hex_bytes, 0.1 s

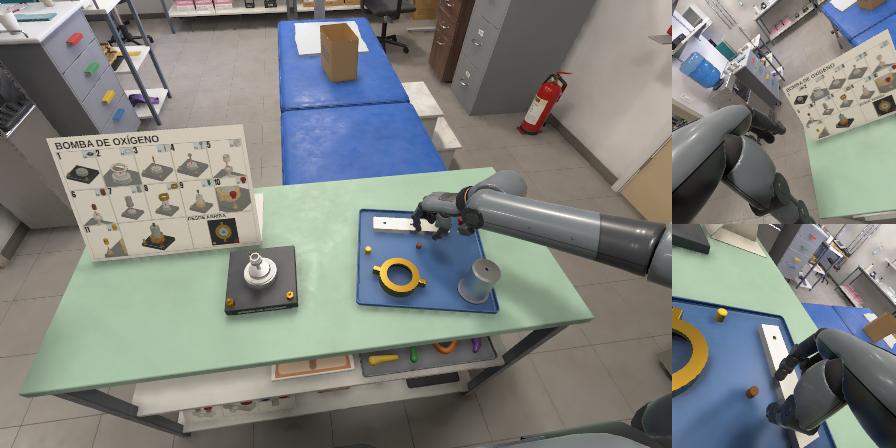R 230 620 494, 0 100 0, -67 0 74, 15, tips 17 25 123, 25 68 125, 6 44 74, -13 40 66. L -460 223 171, 0 100 -1, 43 -1 -90, 96, tips 17 13 122, 29 -106 123, 6 -107 125, -18 -107 121. Base. Head -8 50. Camera 678, 0 77 64, 100 0 0

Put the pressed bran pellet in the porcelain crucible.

7FC803807800800800D84800800800800800800800800800800800800800800800800800800000800800800800800800800800800800800800800800800800800
